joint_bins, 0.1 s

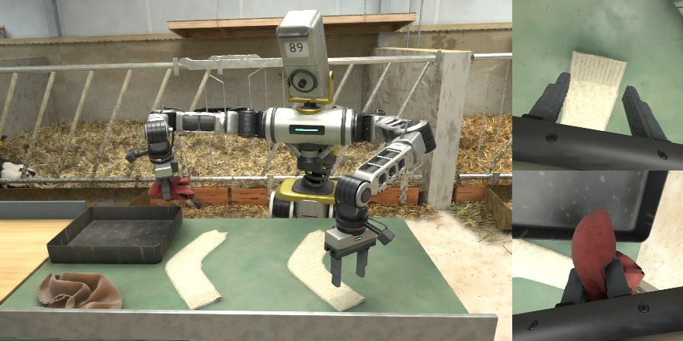R joints 104 69 -98 99 -83 108 -93, 388 -386 976, -21 -9 -97, -81 -54 23, 17. L joints 98 21 -113 58 -72 77 -101, 578 173 892, 0 0 -100, 71 -70 0, 62. Torso joints 374. Base. Camera 1376 198 1406, -91 -27 -31, -28 96 -3

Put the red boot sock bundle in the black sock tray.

125 135 126 121 124 128 133 34 128 128 128 128 128 128 128 144 128 128 128 128
